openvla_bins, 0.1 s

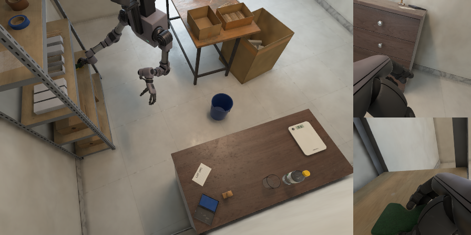R -1052 -566 2064, -71 57 41, -45 -82 36, 40, tips 15 17 125, 23 71 125, 5 72 127, -11 40 64, -27 38 59. L -253 -150 1571, -50 76 41, -73 -63 27, 96, tips 15 12 123, 26 -105 124, 5 -106 125, -16 -106 122, -40 -102 103. Base. Camera 2093, -1 -45 -89

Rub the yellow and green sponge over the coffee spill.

133 141 121 128 128 128 66 128 128 128 128 128 128 128 128 128 128 128 128 128 128 128 128 128 128 128 128 128 255 128 128 128 128 128 128 128 128 128 128 128 128 128 128 128 128 128 128
